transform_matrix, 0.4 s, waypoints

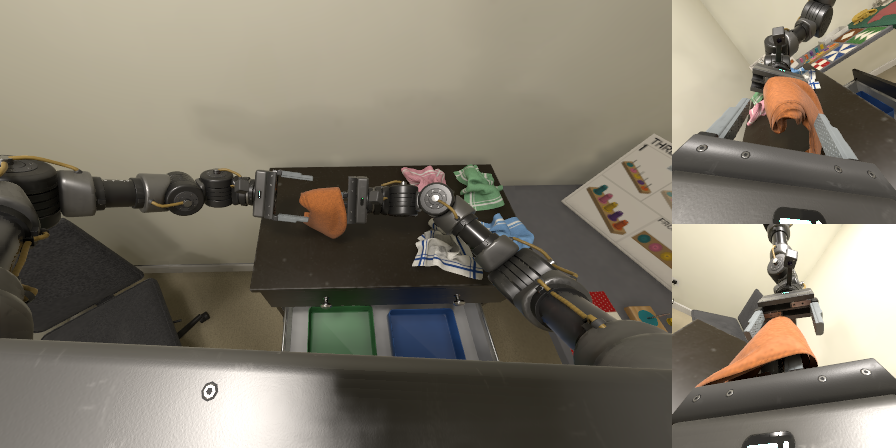R 515 64 552, 0 100 0, 68 0 74, 4. L 512 93 554, 0 -99 -14, -71 10 -70, 91. Base. Camera 120 3 1051, 54 2 -84, 4 -100 0
right matrix: -0.738 0.675 -0.001 0.515 0.001 0.003 1.000 0.064 0.675 0.737 -0.002 0.552; gripper: 0.004
left matrix: -0.705 -0.709 0.000 0.512 -0.102 0.101 -0.990 0.093 0.702 -0.698 -0.144 0.554; gripper: 0.091
base: 0.000 0.000 0.000

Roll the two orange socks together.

right matrix: -0.736 0.677 -0.001 0.515 0.001 0.003 1.000 0.064 0.677 0.736 -0.002 0.552; gripper: 0.000
left matrix: -0.705 -0.709 0.000 0.512 -0.102 0.101 -0.990 0.093 0.701 -0.698 -0.143 0.554; gripper: 0.029
